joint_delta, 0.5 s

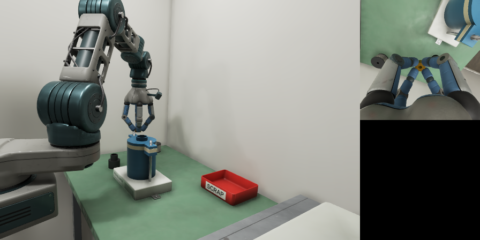R joints 31 -60 23 95 0 63 -115, 554 108 158, -1 -1 -100, -80 59 0, 18, tips 0 -18 157, 19 0 156, 0 19 157, -18 0 157. Torso joints 580. Base. Camera -60 -621 375, 75 63 -19, 65 -76 5

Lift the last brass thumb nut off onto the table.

R454526670488501334543485t500511495i484500491m499483491r517500491 B500500500
